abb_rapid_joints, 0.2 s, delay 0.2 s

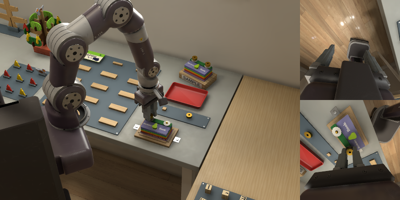R joints 79 13 42 110 1 14 -103, 117 -474 66, 0 -1 -100, -39 92 -1, 20. L joints 7 34 13 103 0 30 -7, 451 236 100, 0 0 -100, 0 -100 0, 94. Torso joints 727. Base. Camera -987 -95 1235, 69 -24 -69, -35 -94 -3
T_ROB_R: MoveAbsJ [79.0,12.8,42.4,110.0,0.7,14.2,-102.6], vmax, fine, tool0;
T_ROB_R: g_MoveTo 19.7;
T_ROB_L: MoveAbsJ [6.9,33.5,13.4,102.9,-0.1,30.1,-6.9], vmax, fine, tool0;
T_ROB_L: g_MoveTo 94.0;
Set_torso [727.3];
Set_base [0.0,0.0,0.0];

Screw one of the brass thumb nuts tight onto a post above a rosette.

T_ROB_R: MoveAbsJ [78.8,12.9,42.3,110.3,0.1,13.7,-49.1], vmax, fine, tool0;
T_ROB_R: g_MoveTo 14.8;
Set_base [0.0,0.1,0.0];
